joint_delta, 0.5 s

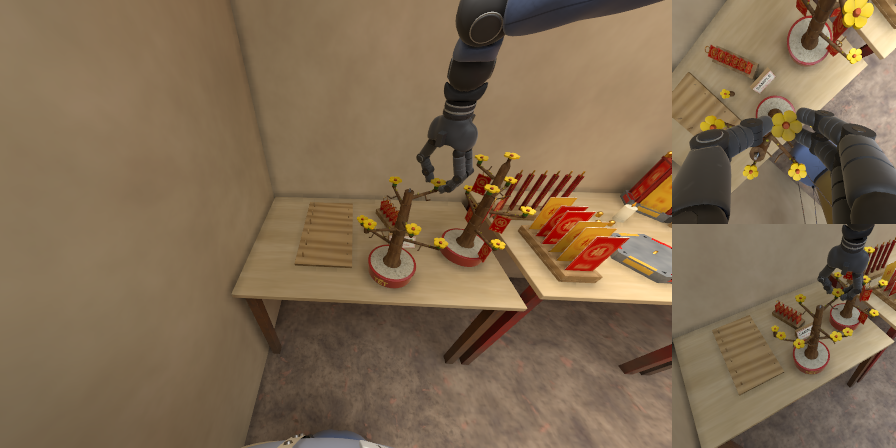R joints 142 36 -129 116 -71 24 -60, 699 -253 400, 13 -10 -99, -75 -66 -3, 28, tips 0 -25 176, 15 25 178, -15 25 178. Torso joints 555. Base. Head 3 41. Camera 139 -1 719, 75 4 -66, 5 -100 0

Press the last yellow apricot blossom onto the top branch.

R501500500499499501498509t500495500i500504500m500505500 B500500500
